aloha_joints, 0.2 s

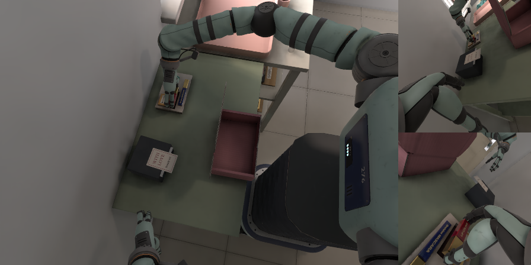R joints 78 48 -73 51 149 -80 -62, 615 -219 50, 0 0 -100, 0 100 0, 70, tips 13 -2 105, 18 80 106, 3 81 105. L joints 50 64 -30 100 107 -78 3, 544 236 134, 0 0 -100, -57 82 0, 81, tips 13 10 103, 18 -89 104, 3 -90 105. Torso joints 188. Base. Camera 417 190 819, 9 -35 -93, -98 -21 -2
[0.880, 1.111, -0.524, 1.749, 1.871, -1.359, 0.054, 1.00, 0.013, 0.010, 0.103, 0.018, -0.089, 0.104, 0.003, -0.090, 0.105, 1.363, 0.846, -1.276, 0.894, 2.602, -1.388, -1.076, 0.87, 0.013, -0.002, 0.105, 0.018, 0.080, 0.106, 0.003, 0.081, 0.105, 0.188, 0.000, 0.000, 0.000]

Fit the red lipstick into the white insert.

[0.879, 1.111, -0.524, 1.749, 1.871, -1.358, 0.054, 1.00, 0.013, 0.010, 0.103, 0.018, -0.089, 0.104, 0.003, -0.089, 0.105, 1.340, 0.831, -1.255, 0.883, 2.577, -1.382, -1.084, 0.69, 0.013, 0.006, 0.106, 0.018, 0.075, 0.107, 0.003, 0.078, 0.105, 0.188, 0.000, 0.000, 0.000]
